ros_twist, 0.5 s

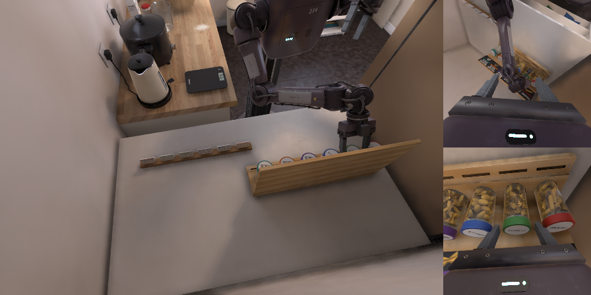R 648 19 145, 60 -6 -80, 10 99 0, 76. L 333 68 412, 46 -45 -76, -9 83 -54, 80. Base. Camera 884 -531 862, -49 10 -87, 28 96 -4

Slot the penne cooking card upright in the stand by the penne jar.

right_twist: {linear: {x: -0.038, y: -0.090, z: 0.081}, angular: {x: 0.00, y: 0.00, z: 0.00}}
right_gripper: {position: 0.076}
left_twist: {linear: {x: 0.000, y: 0.001, z: 0.000}, angular: {x: 0.00, y: 0.00, z: 0.00}}
left_gripper: {position: 0.080}
cmd_vel: {linear: {x: 0.000, y: 0.000}, angular: {z: 0.000}}
